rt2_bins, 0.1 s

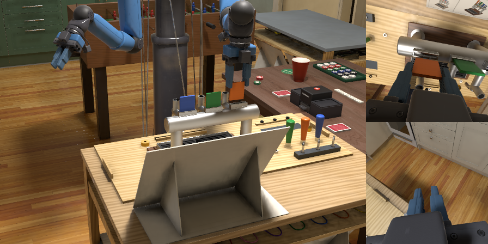R 392 -478 302, 63 -45 -64, -58 -81 0, 16. L 684 103 306, 2 -1 -100, 21 -98 1, 49. Base. Camera 2126 -322 838, -90 15 -41, 17 99 1

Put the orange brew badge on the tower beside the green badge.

0 128 128 128 128 128 128 213 130 129 128 129 130 128 149 128 128 128
